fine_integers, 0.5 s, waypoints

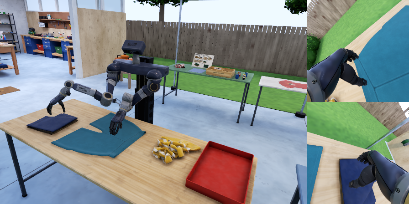R 584 -353 959, -1 -1 -100, 88 -48 0, 82, tips 15 -1 125, 21 95 126, 4 97 125, -12 97 122, -28 96 107. L 495 162 928, -1 0 -100, -100 0 1, 82, tips 15 1 125, 21 -95 126, 4 -97 125, -12 -97 122, -28 -96 107. Base. Camera 1412 965 1627, -81 -46 -37, -51 86 4
58356,-35313,95927,27015,15968,-149,8192,1498,-99,12512,2103,9498,12578,405,9687,12525,-1239,9726,12164,-2764,9606,10655,49516,16217,92837,22159,-22191,-88,8179,1507,98,12513,2103,-9501,12577,412,-9662,12522,-1239,-9702,12156,-2766,-9606,10655,0,0,0

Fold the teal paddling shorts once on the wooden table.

64897,-28831,92333,24629,19516,-64,6929,1514,392,12438,2099,9037,12523,408,8851,12524,-1236,8861,12162,-2767,9090,10860,54825,19111,90556,22095,-22323,-3,6926,1523,-393,12439,2098,-9040,12522,415,-8853,12521,-1235,-8863,12154,-2770,-9089,10861,15,0,1
